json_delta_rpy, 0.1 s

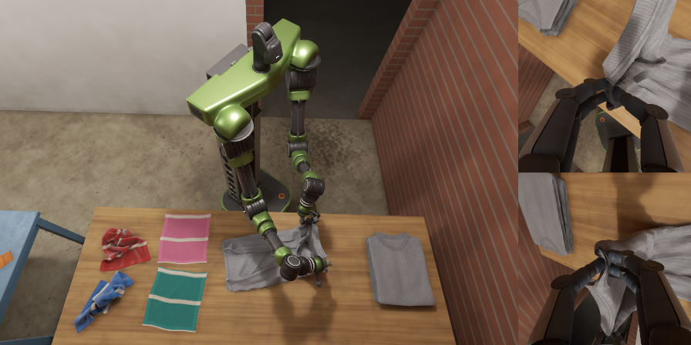R 632 -309 1014, 29 34 -89, -59 -67 -45, 0, tips 0 -6 144, 12 11 145, -12 10 146. L 482 -163 1013, 44 6 -89, -37 -90 -24, 0, tips 0 15 144, 12 -1 145, -12 0 146. Base. Camera 522 -634 2293, -28 36 -89, 78 62 0

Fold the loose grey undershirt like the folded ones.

{"right": {"position": {"x": -5.9, "y": -6.1, "z": 7.5}, "rotation": {"roll": 0.5, "pitch": -0.8, "yaw": 0.0}}, "left": {"position": {"x": -5.6, "y": -7.4, "z": 7.1}, "rotation": {"roll": 0.2, "pitch": -1.0, "yaw": 0.3}}}
